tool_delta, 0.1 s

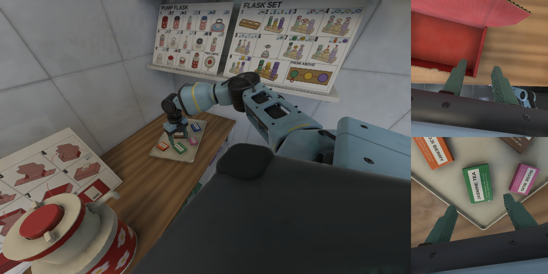R -140 487 537, 1 100 1, 69 -2 72, 74. L -486 374 -216, -16 98 13, 62 -1 79, 40. Base. Head -52 41. Camera 577, 0 66 75, 100 0 0

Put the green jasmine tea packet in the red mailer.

R502500508500500501500 B500500500
